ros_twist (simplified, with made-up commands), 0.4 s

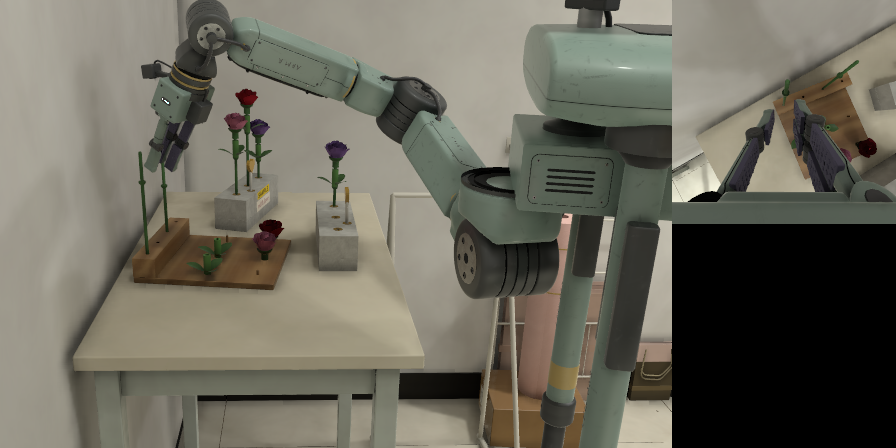R 787 -195 227, 43 -15 -89, -31 -95 1, 24. Base. Camera 306 953 531, 15 -93 -32, -99 -16 2

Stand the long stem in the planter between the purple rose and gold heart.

twist: {linear: {x: 0.080, y: -0.034, z: -0.036}, angular: {x: 0.04, y: 0.03, z: 0.00}}
gripper: {position: 0.025}
cmd_vel: {linear: {x: 0.000, y: 0.000}, angular: {z: 0.000}}
